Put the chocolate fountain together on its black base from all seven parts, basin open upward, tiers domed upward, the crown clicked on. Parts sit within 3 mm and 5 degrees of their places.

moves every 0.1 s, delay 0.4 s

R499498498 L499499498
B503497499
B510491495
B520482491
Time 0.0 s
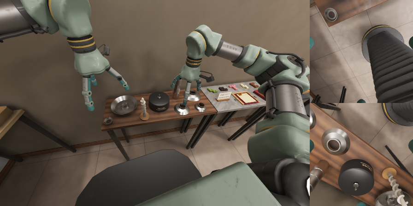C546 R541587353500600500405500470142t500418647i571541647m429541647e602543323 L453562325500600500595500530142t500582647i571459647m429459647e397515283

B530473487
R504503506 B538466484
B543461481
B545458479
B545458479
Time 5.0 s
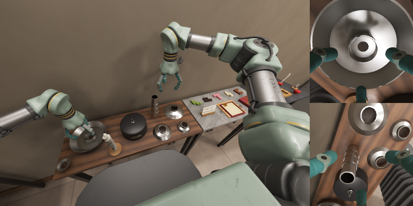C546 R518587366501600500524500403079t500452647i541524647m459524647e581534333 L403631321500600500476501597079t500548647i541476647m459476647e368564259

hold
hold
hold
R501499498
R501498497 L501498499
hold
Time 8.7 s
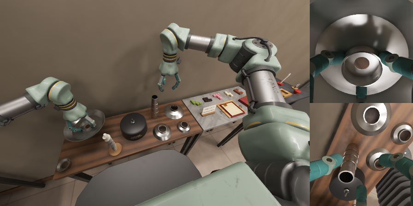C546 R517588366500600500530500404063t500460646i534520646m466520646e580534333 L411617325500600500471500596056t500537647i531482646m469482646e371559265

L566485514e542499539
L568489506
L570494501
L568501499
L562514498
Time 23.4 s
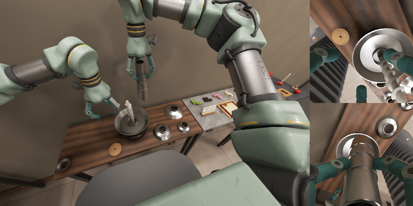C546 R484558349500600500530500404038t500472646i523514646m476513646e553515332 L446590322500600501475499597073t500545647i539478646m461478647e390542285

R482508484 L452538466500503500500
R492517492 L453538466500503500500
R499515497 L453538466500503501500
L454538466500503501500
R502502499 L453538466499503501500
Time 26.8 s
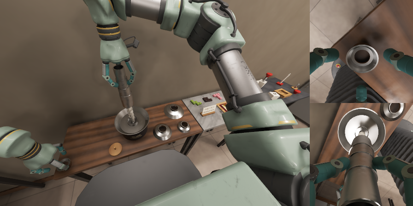C546 R468560336499600500530501404038t500472646i524513646m477514646e538516331 L388637283500600500487500599074t500545647i539478646m461478647e357563221

R502549498
R502538499
R502530499
R501523499
R501520499
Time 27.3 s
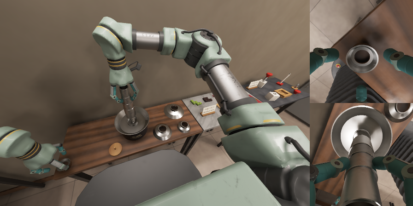C546 R468582336499600500530501405038t500472646i524513646m476513646e539531337 L388637283500600500487500599074t500545647i539478646m461478647e357563221

R501513499
hold
R502501499
hold
hold
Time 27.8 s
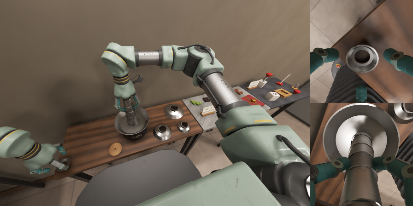C546 R468596336499600500530501404038t500472646i524513646m476513646e539541339 L388637283500600500487500599074t500545647i539478646m461478647e357563221

hold
Rt500515495i484490493m516488492
R502496499t500505498i494496498m506496498
R502487499t500499500i501500500m499500500
R501474499t500498500i502501500m498501500e498487498
R501455499t500497500i503502500m498502500e498476496
R502443499t500496500i503502500m497502500e497465493
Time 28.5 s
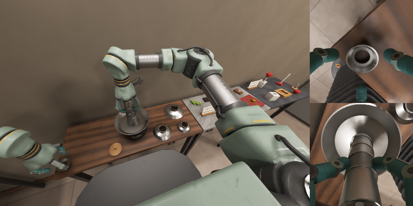C546 R468598336499600501530501405039t500472646i523513646m476513646e540542339 L388637283500600500487500599074t500545647i539478646m461478647e357563221

R509441500t500489500i510506500m490506500
R518450501t500487500i512507500m488507500
R535471503i510506500m490506500
R551494506i506504500
R561515507 L502498500
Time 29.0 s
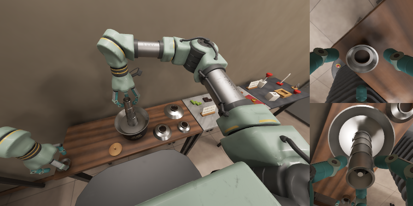C546 R469584336499600501530501404048t500467647i527515646m473515647e539535338 L388637283500600500487500599074t500545647i539478646m461478647e357563221

R564529508
R563536507
R561539508
R559541511500500499500
R557542517
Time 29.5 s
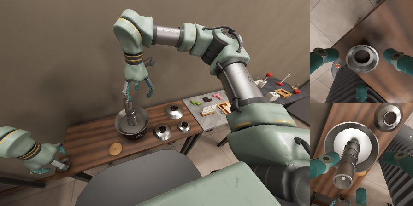C546 R485578338499600501530501405073t500455647i538522646m462522647e553528337 L388637283500600500487500599074t500545647i539478646m461478647e357563221

R551542526
R546542535
R543542541
R541542544
R540543544500500499500
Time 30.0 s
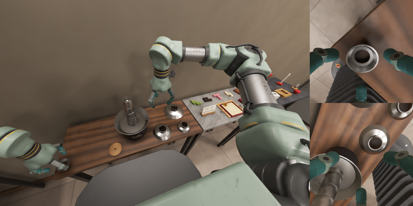C546 R509595343499600500530501404073t500455647i539522646m461522647e577539335 L388637283500600500487500599074t500545647i539478646m461478647e357563221

R538545543
R536548539
R532549535
R525545526
R516538516
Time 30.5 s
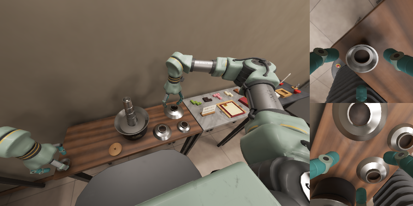C546 R526613361500600500530500405073t500455647i539522646m461522647e590549332 L388637283500600500487500599074t500545647i539478646m461478647e357563221

R508524508
hold
hold
hold
hold
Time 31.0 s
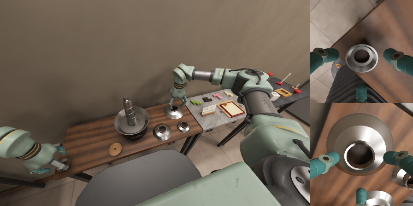C546 R537631373500600499530499404073t500455647i539522646m461522647e592558330 L388637283500600500487500599074t500545647i539478646m461478647e357563221

hold
hold
R499498499
hold
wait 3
R501507500t500505500i496498500m505498500
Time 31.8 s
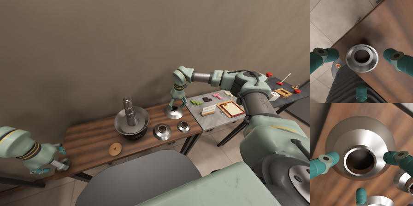C546 R537633373500600500530500405073t500455647i539522646m461522647e592560330 L388637283500600500487500599074t500545647i539478646m461478647e357563221

R501514501
R501519500t500505500i496498500
R501517500t500505500i496498500m504497500
R501511499t500505500i496498500m504497500
R501505499t500505500i496497500m504497500
Rt500505500i496497500m505497500
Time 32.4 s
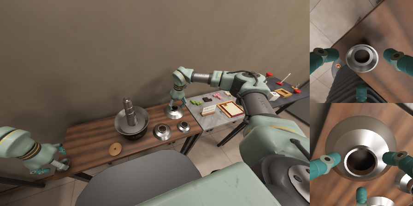C546 R537635374500600500530500404067t500459647i537521647m464521647e591561331 L388637283500600500487500599074t500545647i539478646m461478647e357563221

Rt500502500i496497500m501500500
Rt500500499i499500500
Rt500508498i491495498m509495497
Rt500515495i483490494m519489493
Rt500521493i476486490m525485489
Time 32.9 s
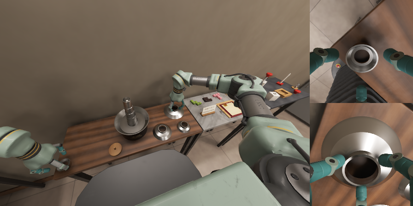C546 R537640374500600500530500405055t500465647i531518647m469518647e590564331 L388637283500600500487500599074t500545647i539478646m461478647e357563221

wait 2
R500487499
R500474499
R500455499
R499442499
R496432497
R493428495
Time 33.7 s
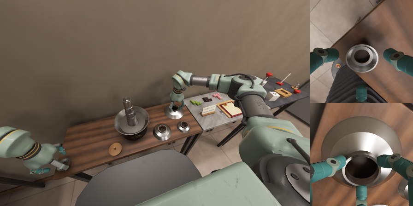C546 R537639373500600500530500405051t500467646i529517646m471517646e590564330 L388637283500600500487500599074t500545647i539478646m461478647e357563221

R490428493
R486429491
R480431488
R475433485
R468438481
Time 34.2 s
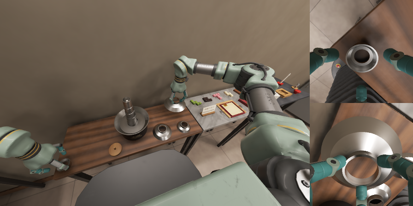C546 R535617373500600500530500404051t500467646i529517646m471517646e592552330 L388637283500600500487500599074t500545647i539478646m461478647e357563221

R461444477
R454452473
R449460470
R445468468
R442474467
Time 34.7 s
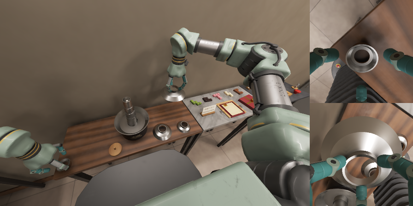C546 R527589369500600500530500405051t500467646i529517646m471517646e587536331 L388637283500600500487500599074t500545647i539478646m461478647e357563221

R441477466
R440479465
R440481465
R440484465
R440490465e441497499
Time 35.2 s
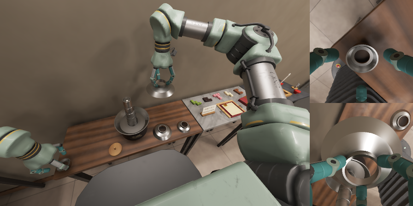C546 R506573357500600500530500405051t500467646i529517646m471517646e571526334 L388637283500600500487500599074t500545647i539478646m461478647e357563221

R443497466
R456511473
R471522482
R486528491
R496528496
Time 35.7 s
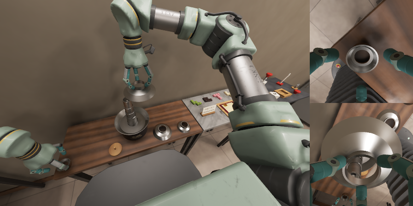C546 R480567343500600500530500404051t500467646i529517646m471517646e549521334 L388637283500600500487500599074t500545647i539478646m461478647e357563221

R500519498t500518494i477485489m522485490
R501510498
R501502498
hold
hold
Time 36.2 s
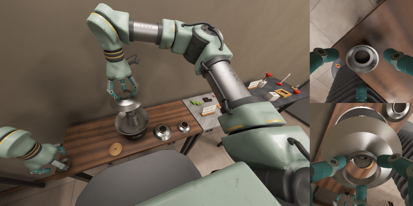C546 R468575336500600500530500405051t500467646i529517646m471517646e538527335 L388637283500600500487500599074t500545647i539478646m461478647e358563221

hold
hold
hold
R503499500
hold
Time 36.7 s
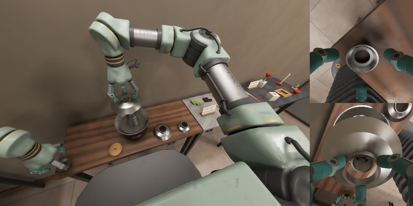C546 R467578336500600500530500405051t500466646i529517646m470516646e537529336 L388637283500600500487500599074t500545647i539478646m461478647e357563221

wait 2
R503499499i479485490m523487490
R503502499
R503509499
R502518499
R502530499
R502539499
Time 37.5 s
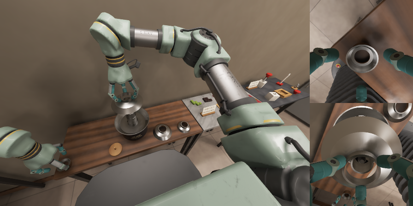C546 R468578336500600500530500405051t500466646i529517646m471516646e538529336 L388637283500600500487500599074t500545647i539478646m461478647e357563221

R502543499
R502541499
R501535498
R501529498
R501525498
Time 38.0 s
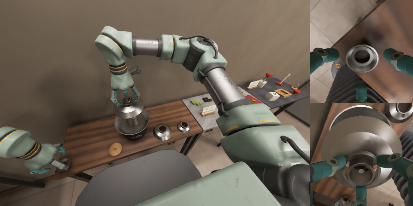C546 R468587336500600500530500405051t500466646i529516646m471516646e538535338 L388637283500600500487500599074t500545647i539478646m461478647e357563221

R502522499
R502514499500500501500
hold
hold
hold
